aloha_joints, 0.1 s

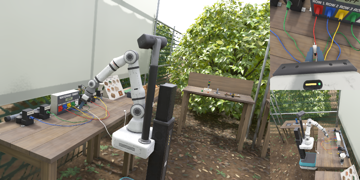R joints -14 9 128 12 18 -19, 517 128 100, 39 16 -90, 38 -92 0, 12. Torso joints 438. Base. Camera -535 1355 620, 42 -88 -21, -89 -45 11
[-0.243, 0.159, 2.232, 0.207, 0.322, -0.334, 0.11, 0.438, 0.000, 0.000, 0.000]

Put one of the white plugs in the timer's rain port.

[-0.128, 0.212, 2.175, 0.106, 0.317, -0.188, 0.00, 0.438, 0.000, 0.000, 0.000]
